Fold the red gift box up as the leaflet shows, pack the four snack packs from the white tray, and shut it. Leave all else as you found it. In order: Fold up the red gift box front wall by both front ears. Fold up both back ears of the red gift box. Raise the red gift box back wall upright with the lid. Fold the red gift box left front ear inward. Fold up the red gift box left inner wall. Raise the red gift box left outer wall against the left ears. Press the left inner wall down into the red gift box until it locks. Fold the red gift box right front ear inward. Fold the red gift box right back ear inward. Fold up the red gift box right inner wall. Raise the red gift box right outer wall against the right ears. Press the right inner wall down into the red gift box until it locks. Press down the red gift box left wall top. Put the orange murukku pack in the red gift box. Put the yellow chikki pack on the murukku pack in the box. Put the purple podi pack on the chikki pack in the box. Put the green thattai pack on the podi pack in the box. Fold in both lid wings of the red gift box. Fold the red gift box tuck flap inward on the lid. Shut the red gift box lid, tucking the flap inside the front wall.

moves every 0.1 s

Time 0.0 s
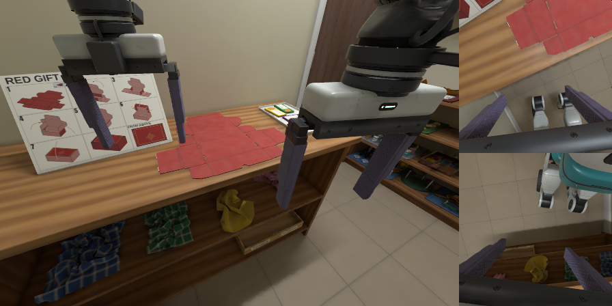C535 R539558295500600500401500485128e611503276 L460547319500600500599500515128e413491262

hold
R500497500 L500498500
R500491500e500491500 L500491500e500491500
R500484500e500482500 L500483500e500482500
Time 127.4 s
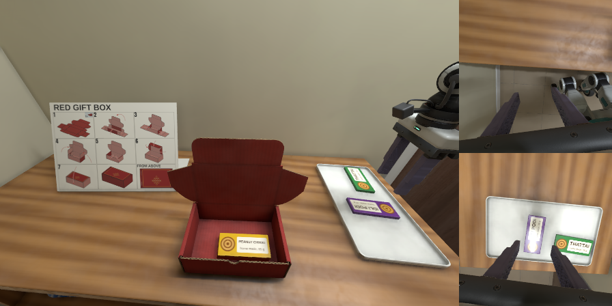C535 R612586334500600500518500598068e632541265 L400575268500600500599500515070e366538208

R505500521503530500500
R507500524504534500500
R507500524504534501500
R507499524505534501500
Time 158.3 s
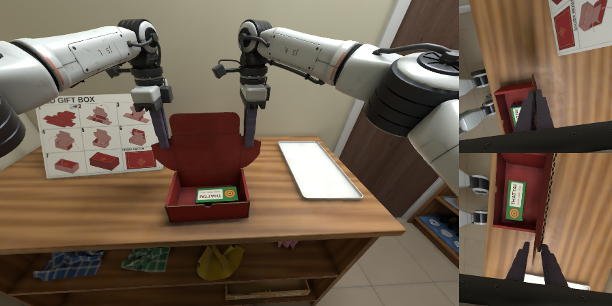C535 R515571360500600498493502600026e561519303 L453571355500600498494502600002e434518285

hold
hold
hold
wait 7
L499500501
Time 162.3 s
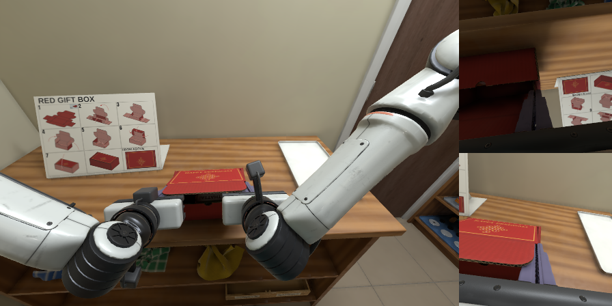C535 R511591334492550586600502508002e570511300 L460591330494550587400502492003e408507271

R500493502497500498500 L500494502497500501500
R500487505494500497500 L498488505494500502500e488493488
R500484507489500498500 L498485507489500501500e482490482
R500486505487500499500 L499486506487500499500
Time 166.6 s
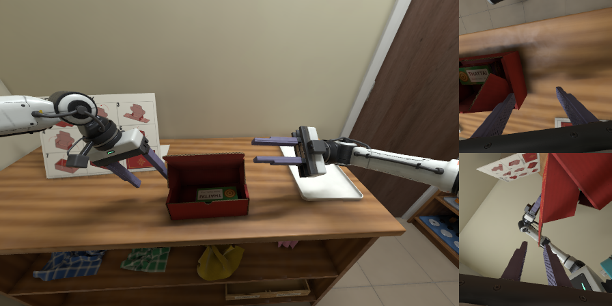C535 R516560334403484480507559419036e617550285 L442595343526594523404528492090e389521263

R479501492 L505511501
R478497494 L501511500
R481497496 L500512500
R489498499 L500511500
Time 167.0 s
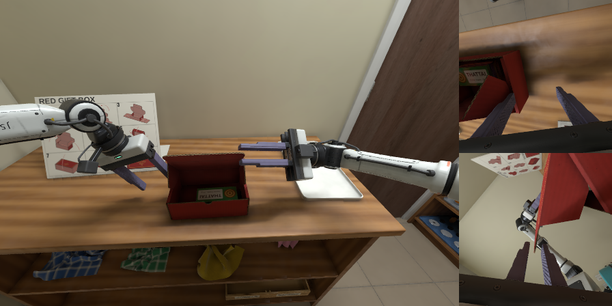C535 R506561330403485479506564424026e615551287 L445599344527593524405529493090e389523265

R496500501
hold
R500501501500500500474
hold
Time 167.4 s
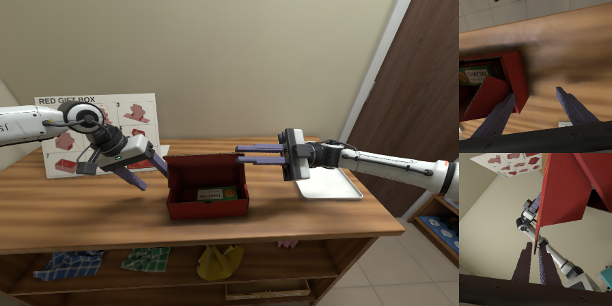C535 R505560330403485479506564424004e615551287 L445599344528593524405531493090e389524264

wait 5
R500501501499500500500
hold
hold
R501507496515500501500
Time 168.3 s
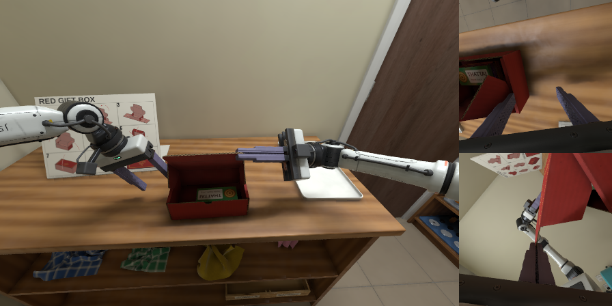C535 R505561330403485479506566426002e615551287 L445599344528593524405531493090e389524264

R501514492531500502500e499502501
R501517492537500503500 Le505495503
R501518494538500503500
R500519496539500502500
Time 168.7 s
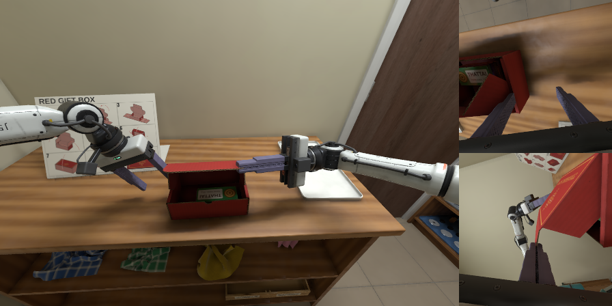C535 R505567325404494473502596471002e615553287 L445599344528593524405531493090e389523264

R500519498539501502500
R500520501538501503500
R499519503538501503500
R499519506538501502500
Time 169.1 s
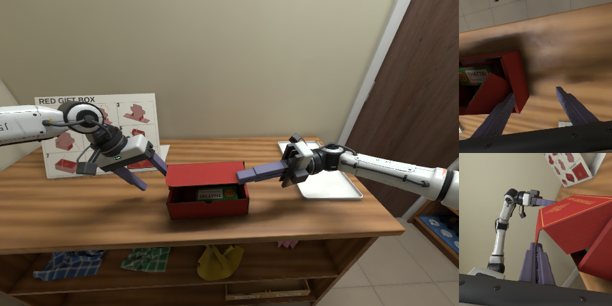C535 R506575325404504472498598521002e615556286 L445599344528593524405531493090e389523264

R499518508538501503500e502503497
R499517509538501503500
R499515510535501502500
R499510507522501502500
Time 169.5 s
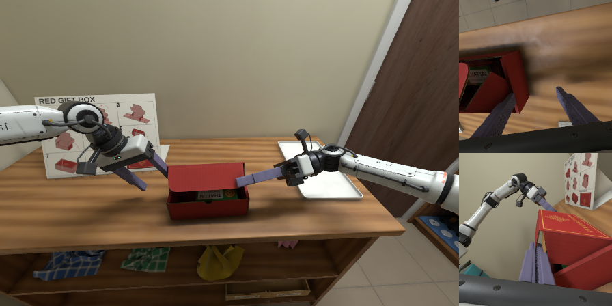C535 R505582328404514478493568573002e615558285 L445599344528593524405531493090e389523264

R499504503507501501500
R500498500494501500500
R500494498486501499500
R500493498483501499500
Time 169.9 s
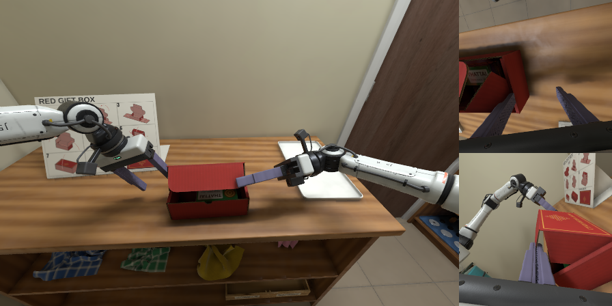C535 R505581327404513477494574567002e615558285 L445599344528593524405531493090e389523264

R500493498483501499514
R500493498483501499500
R500493499483501499500
R500493499484501499500
